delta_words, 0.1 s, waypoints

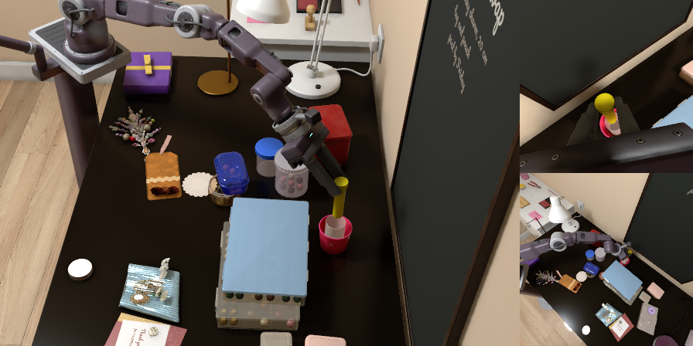R 183 1083 1097, 61 72 -32, -46 0 -89, 29. Camera 1278, 1 69 72, 100 -1 0

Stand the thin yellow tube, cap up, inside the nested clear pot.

R down 1 ccw 1 close 5
